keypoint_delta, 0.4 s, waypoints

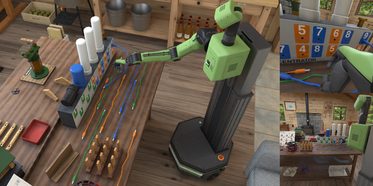R -172 1490 1465, -36 91 -20, -68 -11 73, 9, tips 17 29 106, 18 64 108, 6 44 74, -10 40 66. Base. Camera 2345, 0 76 65, 100 0 0

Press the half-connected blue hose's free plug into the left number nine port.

R496509496513504500506504506t500500500i500500500m500500500r500500501 B500500500
